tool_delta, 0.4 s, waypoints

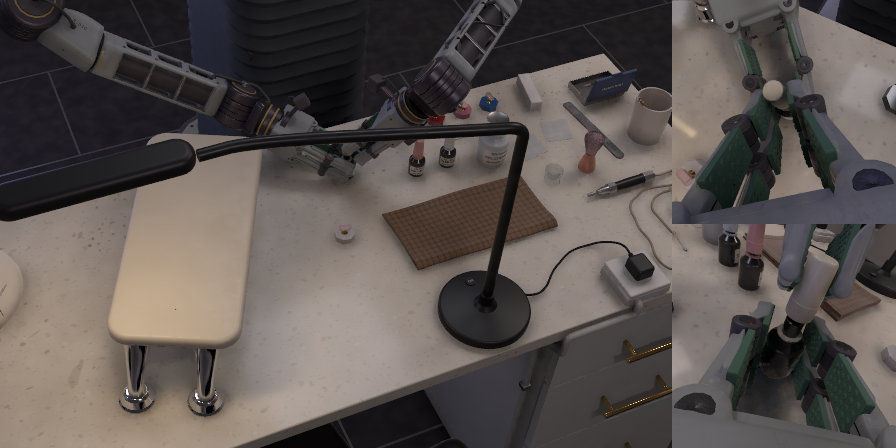R 65 1393 1403, 89 32 -32, -33 0 -94, 29. L 89 1338 1391, -53 82 21, 36 0 93, 16. Camera 2183, 3 74 67, 100 -3 0

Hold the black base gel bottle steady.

R500500500500500500471 L497501505500500500484
